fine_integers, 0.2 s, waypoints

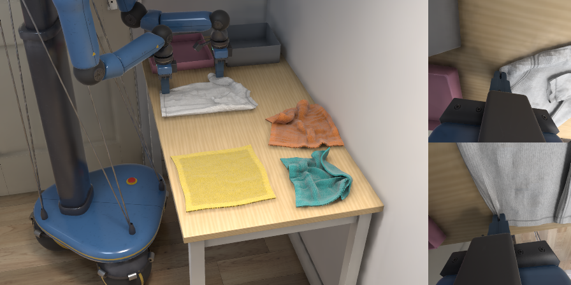R 275 69 16, -1 4 -100, 25 -97 -4, 3. L 466 190 26, 0 4 -100, 25 -97 -4, 2. Base. Camera 620 -1685 1093, -7 80 -60, 100 9 0
27515,6950,1637,-30788,-3952,26,329,46602,18958,2624,-30788,-3882,-2,245,0,0,0

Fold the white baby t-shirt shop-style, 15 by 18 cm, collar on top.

27560,6703,2009,-30352,-3894,137,514,46889,18030,4292,-30358,-3830,-156,434,0,15,-3
